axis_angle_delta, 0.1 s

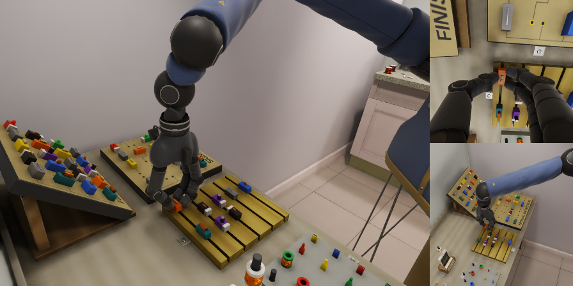R 774 149 827, 0 1 -100, -69 -73 -1, 10, tips 0 -16 176, 15 17 178, -15 17 178. Base. Camera 666 664 1261, 4 -88 -47, -99 -8 7

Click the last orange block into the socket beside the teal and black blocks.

position: 0.0 0.0 0.0; gripper: 0.0; thumb: 0.0 3.8 -2.4; index: 0.0 -3.2 -1.6; middle: 0.0 -3.2 -1.6
base: 0.0 0.0 0.0
